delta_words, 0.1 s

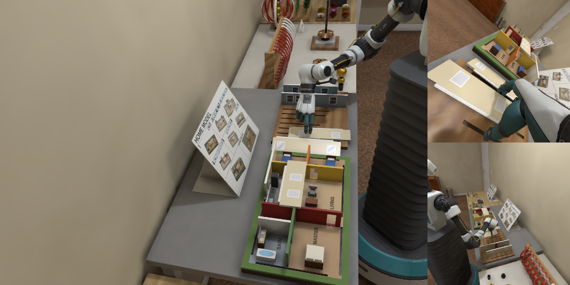R 300 1021 1343, 0 100 2, -25 2 -97, 88, tips 15 -5 124, 24 98 126, 6 98 126, -10 40 66, -21 39 59. Base. Camera 1078, -7 62 78, 99 12 0

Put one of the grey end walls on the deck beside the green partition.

R right 49 near 19 ccw 1 close 1t500500500i500501500m500499500l500500500 B500500500
